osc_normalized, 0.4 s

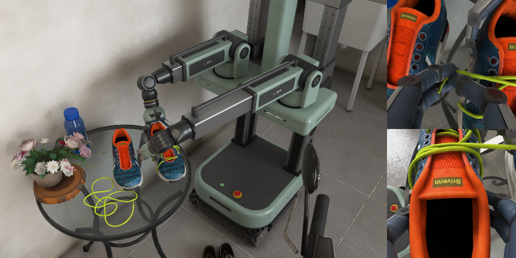R 546 -138 743, 22 47 -86, 90 -43 -1, 75, tips 0 -48 145, 12 44 146, -12 43 147. L 647 -107 771, -22 -61 -76, -94 34 0, 0, tips 0 3 144, 12 -2 146, -12 -2 145. Camera 1319 698 1758, -58 -50 -64, -65 76 1

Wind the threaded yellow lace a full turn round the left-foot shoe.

[0.000, 0.000, 0.000, 0.000, 0.000, 0.000, -0.72, 0.000, -0.122, 0.000, 0.000, 0.137, 0.000, 0.000, 0.143, 0.001, 0.000, 0.000, 0.000, 0.000, 0.000, 0.000, 0.42, 0.000, 0.179, 0.029, 0.000, -0.162, 0.021, 0.000, -0.132, 0.021]
